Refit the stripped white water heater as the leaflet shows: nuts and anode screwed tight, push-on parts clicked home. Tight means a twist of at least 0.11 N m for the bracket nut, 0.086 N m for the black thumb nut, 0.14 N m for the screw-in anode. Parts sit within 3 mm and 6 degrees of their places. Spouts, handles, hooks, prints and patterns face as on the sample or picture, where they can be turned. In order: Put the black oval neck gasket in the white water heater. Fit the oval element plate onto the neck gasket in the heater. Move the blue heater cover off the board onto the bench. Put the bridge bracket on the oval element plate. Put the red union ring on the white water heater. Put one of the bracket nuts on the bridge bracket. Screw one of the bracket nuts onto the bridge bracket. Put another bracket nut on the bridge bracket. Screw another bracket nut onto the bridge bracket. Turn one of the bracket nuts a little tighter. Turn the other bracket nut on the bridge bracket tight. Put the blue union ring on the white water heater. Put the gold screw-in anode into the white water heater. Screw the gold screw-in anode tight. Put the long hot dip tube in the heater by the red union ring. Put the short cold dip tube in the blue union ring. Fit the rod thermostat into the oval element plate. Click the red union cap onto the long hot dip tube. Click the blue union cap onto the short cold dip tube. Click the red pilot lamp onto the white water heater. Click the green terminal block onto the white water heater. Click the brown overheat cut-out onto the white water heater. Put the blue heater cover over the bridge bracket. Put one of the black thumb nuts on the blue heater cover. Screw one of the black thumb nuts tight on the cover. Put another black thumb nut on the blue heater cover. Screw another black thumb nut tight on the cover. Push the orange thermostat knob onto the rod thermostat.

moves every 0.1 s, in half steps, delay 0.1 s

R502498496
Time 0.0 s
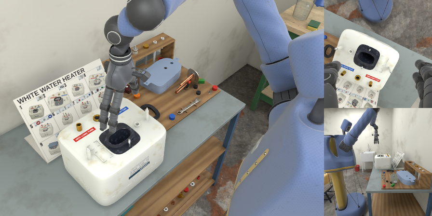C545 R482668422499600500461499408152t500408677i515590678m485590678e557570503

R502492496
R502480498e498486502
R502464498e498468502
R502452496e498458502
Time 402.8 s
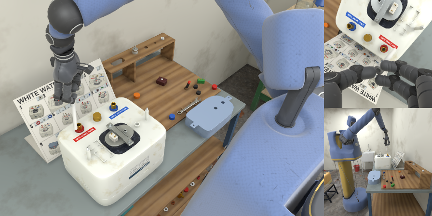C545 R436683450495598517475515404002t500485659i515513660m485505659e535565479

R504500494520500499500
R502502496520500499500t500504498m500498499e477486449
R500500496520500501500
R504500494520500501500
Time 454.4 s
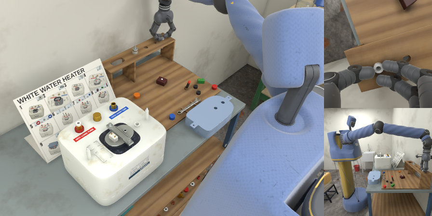C545 R521737635500600501409500458007t500483658i515517660m485507658e577630538

hold
hold
R506498496
hold
hold
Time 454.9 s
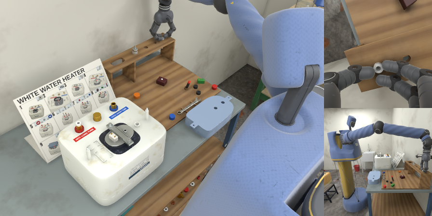C545 R521737635500600501409500458007t500483658i515517661m485507658e577630538

hold
R502492494
R502486494
R502480496
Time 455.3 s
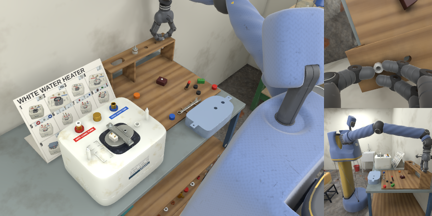C545 R521737635500600501409500458007t500483658i515517661m485507658e577630539

R502476496
R502472494
R502468494
R502460494
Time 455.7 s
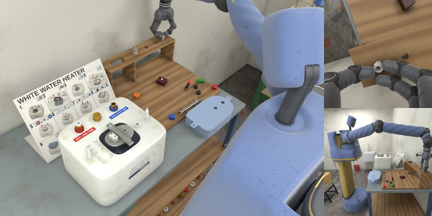C545 R521733636500600501409500458007t500483658i515516661m485507658e577628538

R502454494
R502444494
R501436492
R497434478t500504499i500493496m500499500
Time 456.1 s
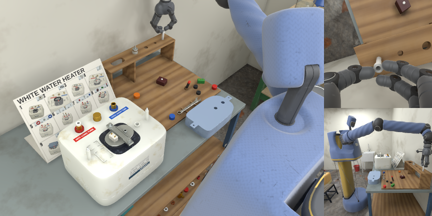C545 R521722636499600501409500458007t500483658i515516661m485507658e576621536

R492442462
R484458437
R474474413e550462501
R470484402e552466499
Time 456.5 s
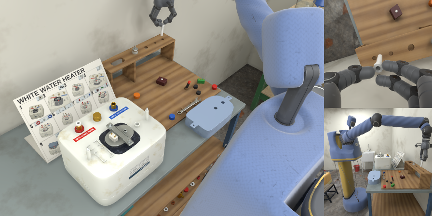C545 R518712629499600501409500458006t500483659i515516661m485506658e583613536

R465486396e540476499
R465488396e532484500
R463488396e524488498
R463490396e518492499
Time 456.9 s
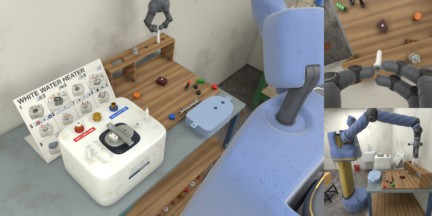C545 R510709605500600502409500458006t500483659i515516660m485506658e597603536

R463490396e510492497
R463488396
R465490396
R465488396
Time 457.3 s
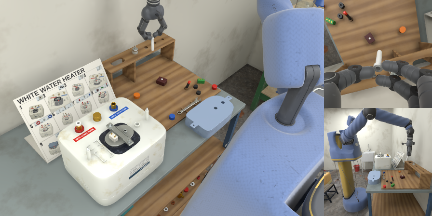C545 R503707583499600502409500458006t500483659i515516660m485506658e600600535

R463488396e487476489
R463488396500500500500e479462481
R463488394e477474485
R463490396e477490491
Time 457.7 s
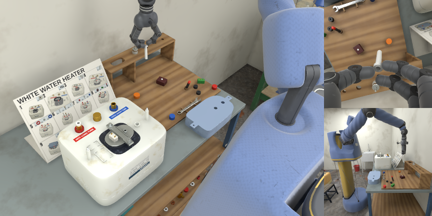C545 R496706564499600502409500458006t500483659i515516660m485506658e599595533

R465490398e476494494
R465490398e474496494
R463488398e472496494
R463488396i500494497e465496492
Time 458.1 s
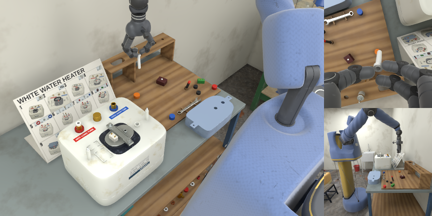C545 R487704539499600502409500458006t500483659i515516660m485506658e592591530

R463488396e461488486
R463488396498498500500e454468473
R465488398e454464469
R465488398t500505497e454480475
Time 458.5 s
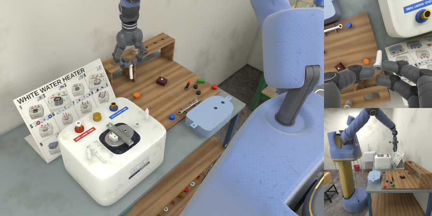C545 R480702520499600502409500457006t500483659i515516660m485506658e586587526

R465490398t500504497e453494481
R465490398e449496481
R466488400t500503499i500495498m500501501e447496479
R468492404500500500500t500502499i500496498e449498479
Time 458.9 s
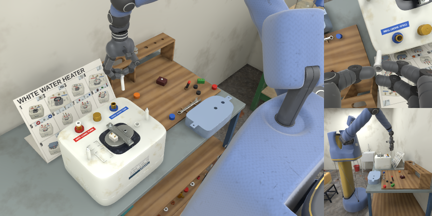C545 R473700499499600502410500457006t500483659i515516660m485506658e575582520

R470496414e453502481
R480510445e467512492
R492524476m500501500e482520505
R500520494
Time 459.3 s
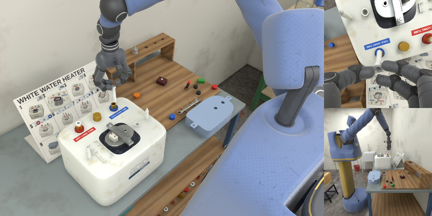C545 R467701481500600502410501457007t500483659i515516660m485507659e564582516

hold
hold
hold
hold
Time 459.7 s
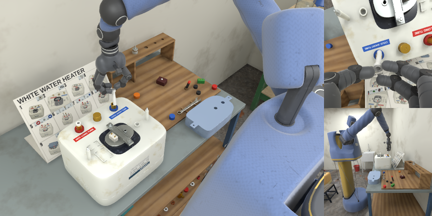C545 R467703481499600502410500457007t500483659i515516660m485508659e564583516

hold
hold
R498498500
hold
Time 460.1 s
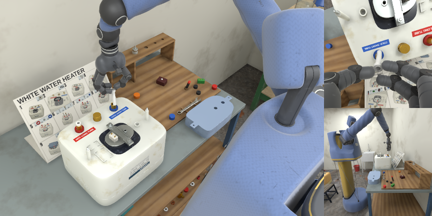C545 R467703481499600502410500457007t500483659i515516660m485508659e564583516

hold
hold
R498500502
R496502506
R495504508
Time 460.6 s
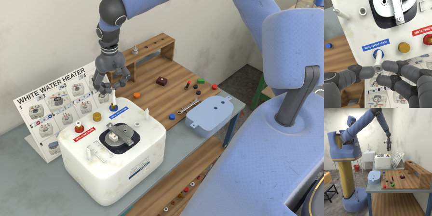C545 R466703482499600502410500457007t500483659i515516660m485508659e564583516

R495504510
R495502508
R497502508
hold
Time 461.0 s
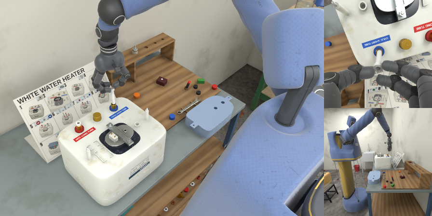C545 R465704485499600501410500457007t500483659i515516660m485508659e563585517

hold
hold
hold
R498500496
hold
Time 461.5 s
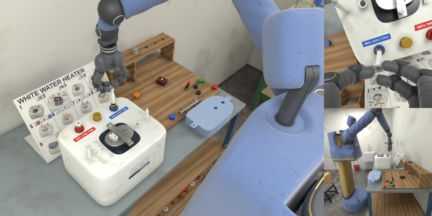C545 R465705485499600502410500457007t500483659i515516660m485508659e564585517

R500502498
R500504498
R500506496
R500504496
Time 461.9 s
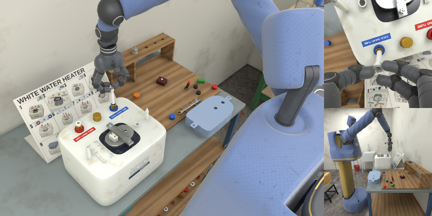C545 R465706486499600502410500457007t500483659i515516660m485508659e563586517

R500502496
hold
hold
hold
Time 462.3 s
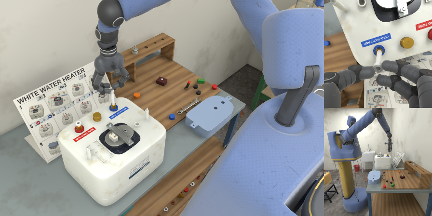C545 R465707485499600502410500457007t500483659i515516660m485508659e563586517

R502498494
R501498492
R503498490
R503500488
R503502488
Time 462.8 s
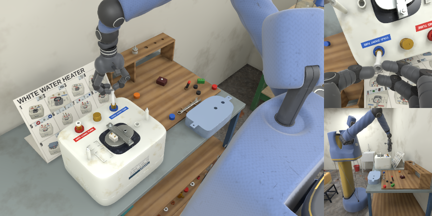C545 R465707484499600502410500457007t500483659i515516660m485508659e563586517

R503502488
R503504488
R503508488e498504500
R503512490
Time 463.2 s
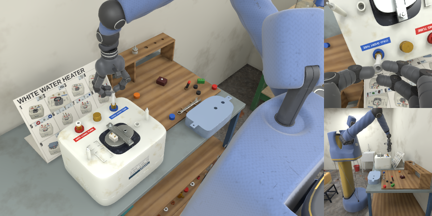C545 R466708483499600502410500457007t500483659i515516660m485508659e563587518

R501514492
R500520494
R500524496
R500524498
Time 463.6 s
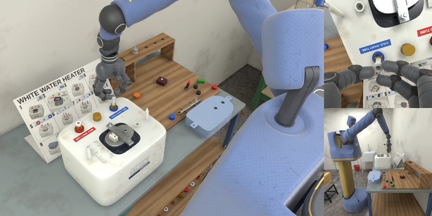C545 R466713481500600502410500457007t500483659i515516660m485508659e561589518

R500520498
R500518496
R500514496
R500510498
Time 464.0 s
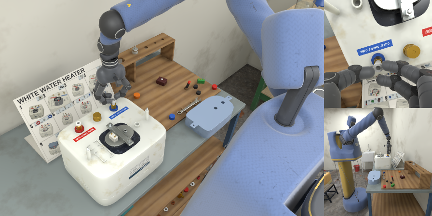C545 R466717481500600502410500457007t500483659i515516660m485508659e560592519

R500506498
hold
R500500496
hold
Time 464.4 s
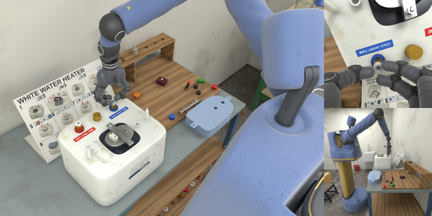C545 R466719481499600502410500457007t500483659i515516660m485508659e560593519

hold
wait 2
R500502498
R500504498i500497499
Rt500501500i500499500e498500500
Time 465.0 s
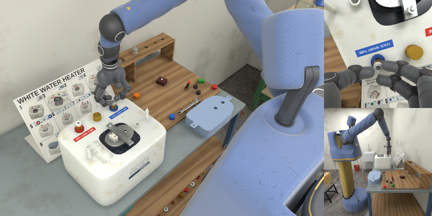C545 R466720482499600502410500457007t500483659i515516660m485508659e559594520

Rt500499500i500501500m500501500
Rt500497500i500502500m500503500
Rt500496500i500504500m500504500
Rt500492500i500508500m500514501
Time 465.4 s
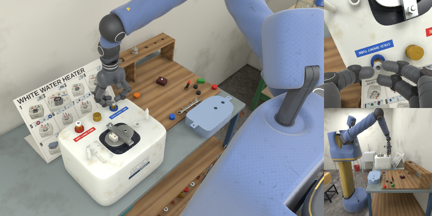C545 R466720481499600502410500457010t500481659i515517661m485509659e559593519

Rt500495500i500505500
Rt500497499
hold
hold
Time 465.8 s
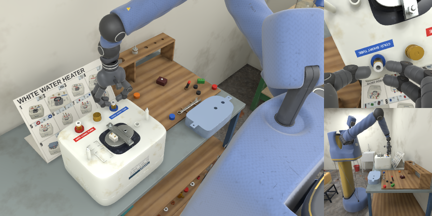C545 R466720482499600502410500457025t500475659i515523661m485522660e559593519

R502496496i500500499m500501500
R502488496
R500478496
R500474498
R500474498
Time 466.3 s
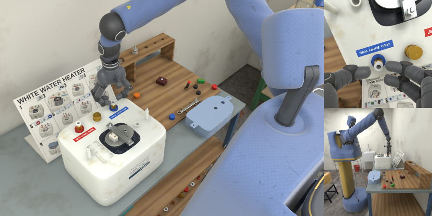C545 R466718481499600502410500457025t500475658i515523660m485523660e560592519

hold
hold
R500498496
hold
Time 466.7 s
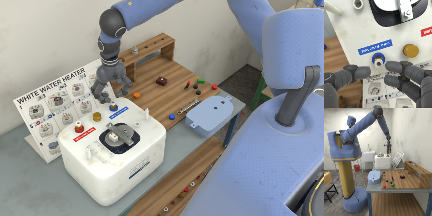C545 R466715481499600502410500457025t500475658i515523660m485523660e561590519

Rt500500501i500501501
Rt500493508i500508508m500508507
Rt500475517i500529518m500529518
Rt500450519i500552519m500552519
Rt500445510i500556509m500556509
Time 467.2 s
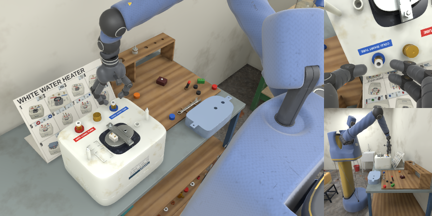C545 R466715481499600502410500457079t500450676i515551678m485551678e561590519

Rt500463502i500538500m500538500
Rt500479497i500518497m500519497
hold
hold
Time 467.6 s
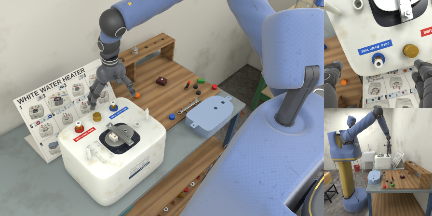C545 R466715481499600502410500457152t500410678i515589679m485590678e561590519

R500478498
R500462504500498500500
R504466534500492500500e524484502
R510484567500486500500t500505500i500496500m500495500e533492510
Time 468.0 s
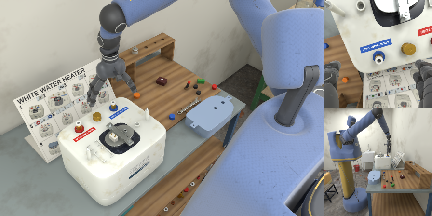C545 R466710483499600501410500456152t500408677i515590678m485591678e562588518

R516496591500480500500t500512500i500488500m500488500e539502518
R517504603500478500500m500489500e539508520
R517506605500476500500t500509499i500490499m500489499e533508518
R517504603500476500500t500507499i500490499m500489499e529508516
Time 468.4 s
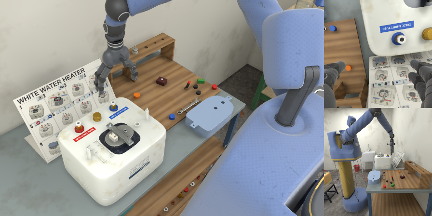C545 R470710504499600501418500443137t500419677i515579679m485579678e571587521

R517504601502478500500t500507500i500489500m500489500e525508514
R517504603502478500500t500506500i500488500m500488500e521510511
R517502605502476500500t500507500i500488500m500487500e517508509
R517504605502476500500t500507500i500488500m500488500e513510509
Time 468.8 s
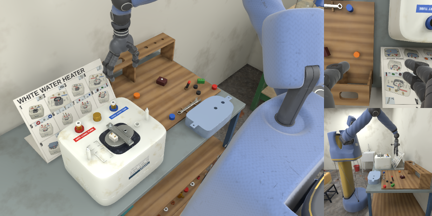C545 R474712530499600500431500428112t500429677i515563678m485562678e578588525

R517504605502478500500t500508500i500488500m500488500e511526517
R517504603502478500500t500508500i500488500m500488500e510540523
R517504603502476500500t500509500i500488500m500488500
R517504603502476500500t500510500i500488500m500488500
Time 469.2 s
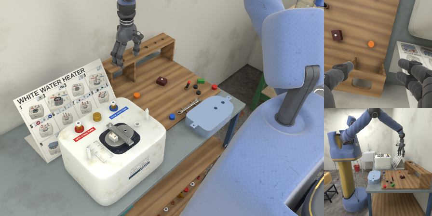C545 R477713550499600500443499418090t500437677i515550678m485550678e580592527

R517504603502478500500t500510500i500488500m500488500e489532511
R515502603502478500500t500510500i500488500m500488500e487542513
R517504605502476500500t500511500i500488500m500488500e476536508
R517506603502476500500t500511500i500495500m500495500e466526500
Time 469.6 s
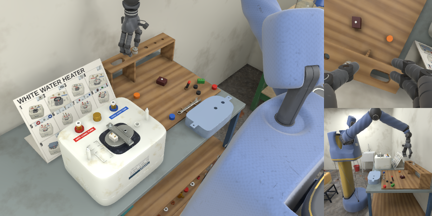C545 R481714574499600499458499409064t500449677i515536678m485536678e579598530

R514504595502478500500t500512500i500495500m500495500e464536502
R511502585502482500500t500512500i500497500e464548506
R510512557502488500500i500499500m500499500
R504520528502492500500t500503499i500496499m500496499
